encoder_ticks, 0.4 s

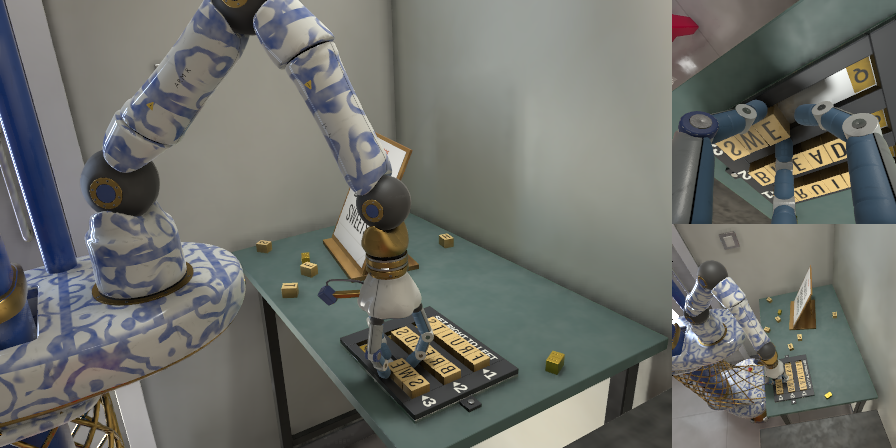R joints 30 38 -14 117 18 26 -86, 363 -273 32, 0 -2 -100, 87 49 -1, 32, tips 0 -26 147, 17 10 145, -23 13 147. Torso joints 531. Base. Camera 7 -851 523, 40 84 -36, 88 -46 -8
2389,2477,1891,3384,2250,2343,1067,32,0,-26,147,17,10,145,-23,13,147,531,0,0,2048

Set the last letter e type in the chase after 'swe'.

2388,2477,1890,3384,2250,2344,1068,43,0,-30,147,24,15,146,-27,16,147,531,0,0,2048
